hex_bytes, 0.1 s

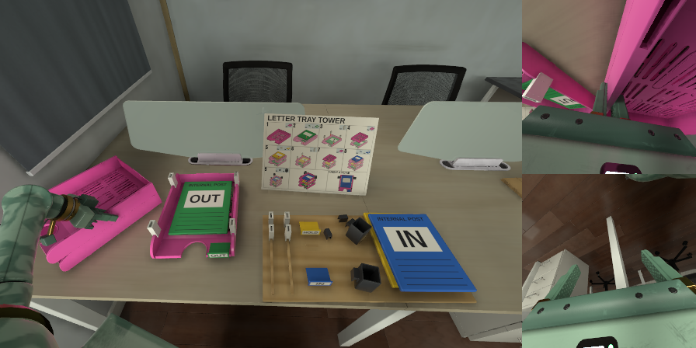R 345 678 -88, 14 91 39, -94 1 33, 110. L -480 570 394, 29 86 41, -80 -1 60, 8. Base. Head 20 44. Camera 1403, 0 69 72, 100 0 0

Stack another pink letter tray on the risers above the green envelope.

8008008008008008000007C98017A3800800800FFF800800800800800
